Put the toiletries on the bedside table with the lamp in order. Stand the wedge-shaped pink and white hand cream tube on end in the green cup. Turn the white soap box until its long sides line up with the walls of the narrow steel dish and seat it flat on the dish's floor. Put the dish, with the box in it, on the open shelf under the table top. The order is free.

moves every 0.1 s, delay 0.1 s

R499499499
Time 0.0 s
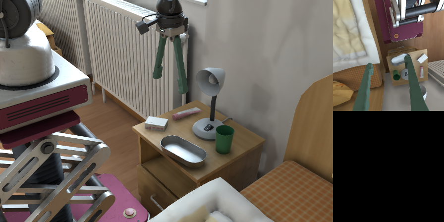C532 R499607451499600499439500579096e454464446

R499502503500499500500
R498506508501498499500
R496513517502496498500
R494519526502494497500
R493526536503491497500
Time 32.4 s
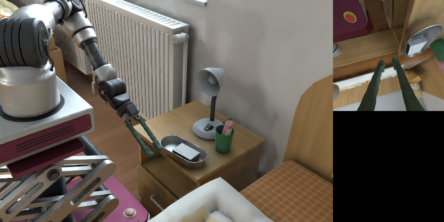C532 R488683473556561444575492566022e405576543

R508500517505494498500e516492500
R510500520507494498500
R511501523509494498500
R507500517508496498500e586452492
R506499511507497499500e628442474
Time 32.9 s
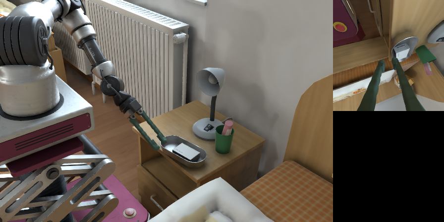C532 R493684484563564457567482572022e404573543

R505497508504498499500e583469477
hold
hold
hold
hold
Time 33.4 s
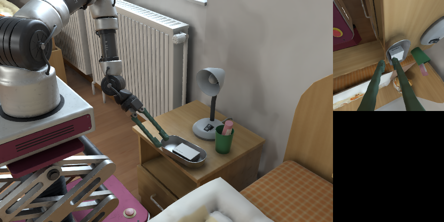C532 R494684488565566462566478572022e436557537

hold
hold
R500499498
R500499497
hold
hold
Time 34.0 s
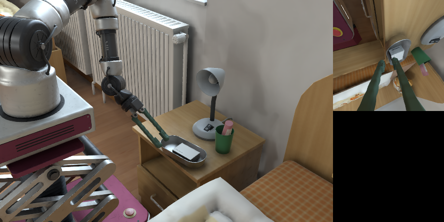C532 R495684487564566462566478572022e436557537

hold
R501504498
R502510498
R504516498500500499500
R506520498
R506518499
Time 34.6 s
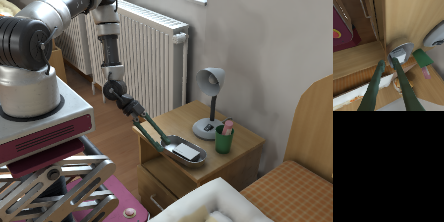C532 R496689487565565461566477572022e437562537

R505514499500499500478
R502509499
R501504499
hold
hold
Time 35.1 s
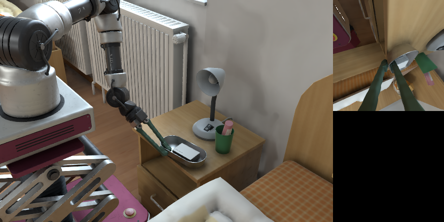C532 R498695487565565462565478573002e439569537

hold
R499496498
R499492498
R500486498
R500482499
R499483499
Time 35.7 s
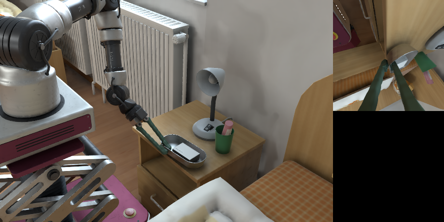C532 R498692487565566462565478573002e439566537

R499488499
R499493498
hold
hold
hold
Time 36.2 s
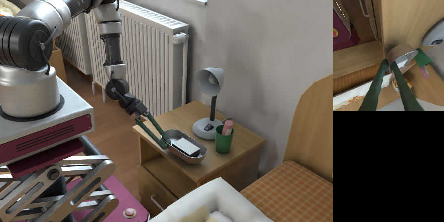C532 R498687487565566462565478572002e439561536

R496499497500501499500
R490499494500502499500
R482499489500503499500
R475499484500504499500
R468500480500506500500
R465502479500507500500
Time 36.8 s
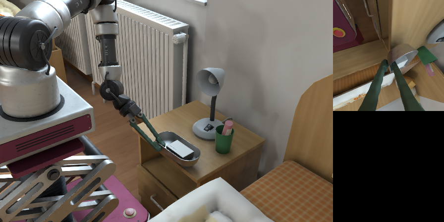C532 R491687483564565459568477569002e436562537

R466507479500506499500
R470514482500505499500
R477524488500504500500
R486532493
R495538498500500500500
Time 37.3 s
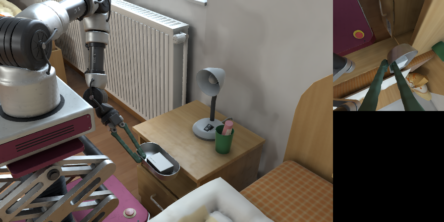C532 R475694474559565453575477562002e431571540

R501541503500498500500
R507541506500494500500
R513541508501489500500
R519537510501485500500
R523532512500481500500
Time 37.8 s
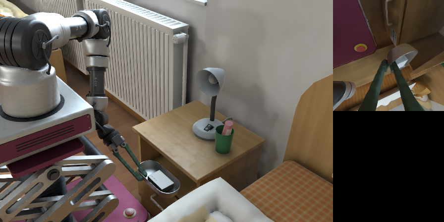C532 R477717476563565457570478568002e430594538

R527529514500478500500
R530525514501477499500
R531520514501477499500
R532518514500477500500
R531514514500479500500
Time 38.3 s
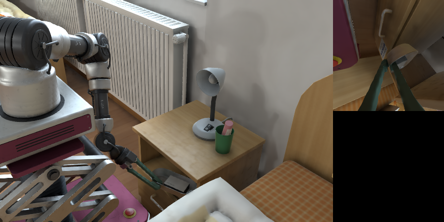C532 R492733483574565485538478590002e429613532

R529510513501480500500
R528507513501482500500
R527507512500484499500e522514483
R524506511500487499500e529508483
R519506509501491500500e530504484
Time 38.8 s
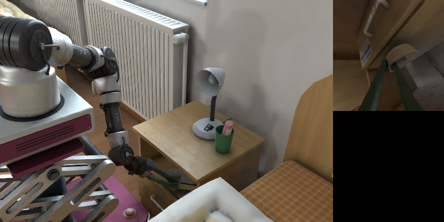C532 R509740491574566512504478598002e437623524

R514505507501494500500e524503486
R509504505500496499500e517504488
R505505503e514504490
R503505502500499500500e513503491
R501503500e512501492
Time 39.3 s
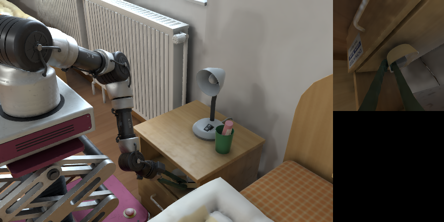C532 R516743494573565520493478597002e447624518

R500501500501500501500e511500493
Re507501495
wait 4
R499500500
hold
hold
R500499500
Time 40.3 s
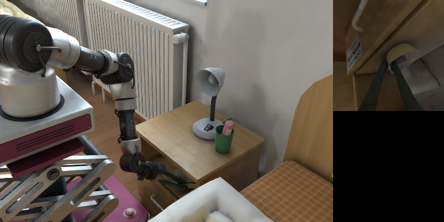C532 R516745495573565521493477597002e451624516

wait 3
R499499499500500500516
hold
hold
R500499500
hold
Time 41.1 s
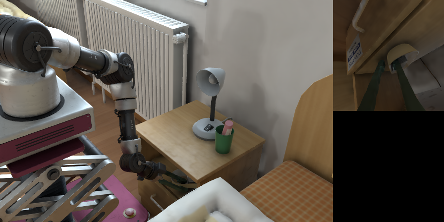C532 R516745494573566521493478597022e451624516

hold
R499498499
R497498499
R494496499
R491492498
R487488496
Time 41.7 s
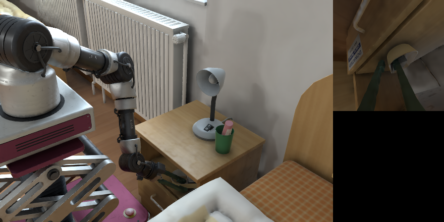C532 R515744494573566521493478597022e450623517

R483485494500501501500
R480482493499502503540
R476479492498504506540
R471477490497506508540
R469475489497507509540
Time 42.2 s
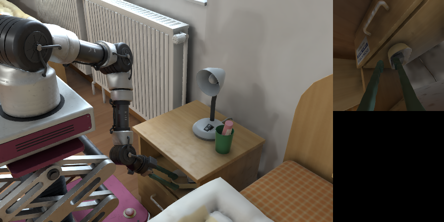C532 R505735491570569517497479598041e450615523

R470476489497508509523e503466512
R474479490497507509500
R477483492497506507500
R485488494498504505500
R491493497499502503500
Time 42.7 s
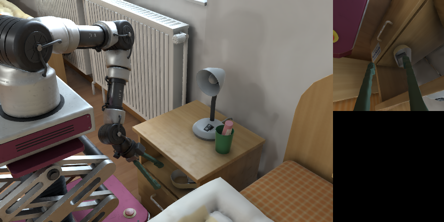C532 R490723486559580505513485598085e451597529

R497497498
hold
hold
hold
hold
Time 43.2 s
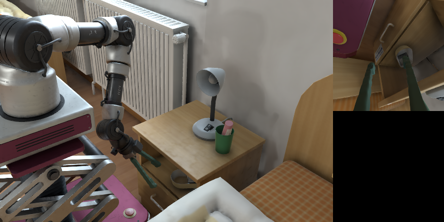C532 R488722485557582503515486598085e452595529

hold
hold
hold
hold
hold
